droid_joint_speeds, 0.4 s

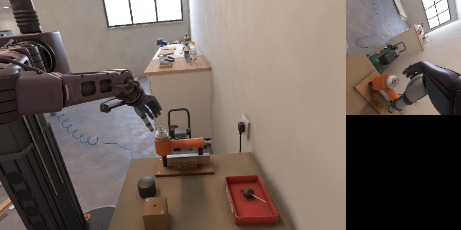R joints 92 79 -106 132 81 -37 -35, 400 -183 224, 38 -5 -92, 15 99 1, 74, tips 12 -4 105, 18 83 105, 3 83 105, -11 83 102, -23 83 88. Torso joints 720. Base. Camera 398 -809 524, 10 90 -41, 98 -15 -9

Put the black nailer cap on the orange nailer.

[-0.13, 0.54, -0.06, 0.15, 0.10, 0.14, -1.12, 0.08, 0.000, 0.000, 0.000, 0.000, 0.000, 0.000, 0.000, 0.000, 0.000, 0.000, 0.000, 0.000, 0.000, 0.000, 0.000, 0.000, 0.000, 0.000, 0.000]
